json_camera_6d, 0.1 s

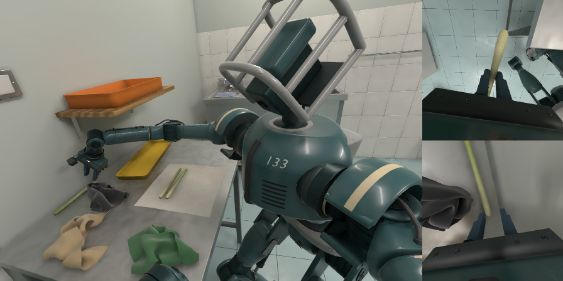R -531 155 869, -40 77 51, -87 -48 5, 33. L -31 348 270, 10 90 42, 41 -42 80, 15. Base. Camera 1330, -10 -90 -42
{"right": {"position": [-0.531, 0.155, 0.869], "rotation": [-0.281, 0.423, -0.861, -0.874, -0.483, 0.047], "gripper": 0.033}, "left": {"position": [-0.031, 0.348, 0.270], "rotation": [-0.904, -0.094, 0.416, 0.415, -0.424, 0.805], "gripper": 0.015}, "base": [0.000, 0.000, 0.000]}

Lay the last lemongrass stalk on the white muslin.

{"right": {"position": [-0.531, 0.156, 0.870], "rotation": [-0.281, 0.422, -0.862, -0.884, -0.463, 0.061], "gripper": 0.033}, "left": {"position": [-0.031, 0.347, 0.270], "rotation": [-0.904, -0.094, 0.416, 0.415, -0.424, 0.805], "gripper": 0.010}, "base": [0.000, 0.000, 0.000]}
